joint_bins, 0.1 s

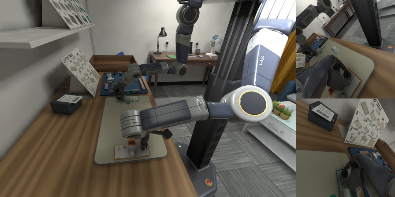R joints 24 2 -21 86 -30 -66 58, 452 -312 832, 0 0 -100, 59 -81 0, 12, tips 15 28 124, 15 65 125, 7 45 63, -10 43 56, -22 42 51. L joints 24 46 -69 46 80 -86 -113, 452 112 832, -1 0 -100, 61 79 0, 10, tips 15 -30 124, 15 -65 125, 7 -45 63, -10 -43 56, -22 -41 51. Torso joints 709. Base. Camera 630 470 1298, -39 -77 -51, -91 42 5

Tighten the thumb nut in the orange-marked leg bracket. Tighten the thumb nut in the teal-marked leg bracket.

128 128 128 128 128 128 128 36 128 127 128 128 129 128 128 128 128 128 128 128 128 128 128 128 128 128 127 128 128 128 34 128 129 128 128 127 128 128 128 128 128 128 128 128 128 128 128 128 128 128
